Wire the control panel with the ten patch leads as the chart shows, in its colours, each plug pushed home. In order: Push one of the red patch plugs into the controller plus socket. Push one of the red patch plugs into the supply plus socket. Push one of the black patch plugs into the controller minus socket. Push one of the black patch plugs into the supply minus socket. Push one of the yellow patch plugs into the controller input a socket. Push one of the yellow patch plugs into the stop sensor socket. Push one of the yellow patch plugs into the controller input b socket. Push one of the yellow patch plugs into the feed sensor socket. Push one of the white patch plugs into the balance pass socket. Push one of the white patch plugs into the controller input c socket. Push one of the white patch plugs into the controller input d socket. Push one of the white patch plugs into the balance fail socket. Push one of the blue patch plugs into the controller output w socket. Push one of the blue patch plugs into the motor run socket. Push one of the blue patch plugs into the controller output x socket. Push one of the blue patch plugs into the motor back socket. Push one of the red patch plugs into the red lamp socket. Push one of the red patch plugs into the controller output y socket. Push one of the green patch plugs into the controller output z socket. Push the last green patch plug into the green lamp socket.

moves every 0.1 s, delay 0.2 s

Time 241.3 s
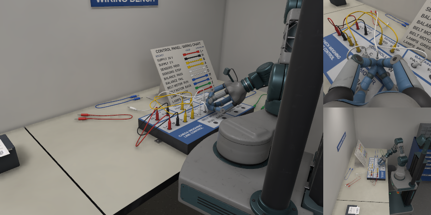C524 R552606491420559513549552570005t500485655i513500655m500510653r491500653e609507456

R499505499499500495500t500512493i481500487m500483489r516500489
R500506500498500495500t500515491i477500484m500480486r520500486
Rt500512493i481500487m500483489r516500489
Rt500515491i477500484m500480486r519500487
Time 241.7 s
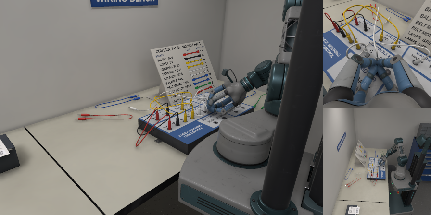C524 R553607491424564512553550568005t500485655i513500655m500509653r491500653e607505455

R500502500500500499500t500517489i473500481m500477483r523500484
Rt500520487i470500477m500473479r526500480
Rt500522485i467500474m500470476r529500477
R500501500
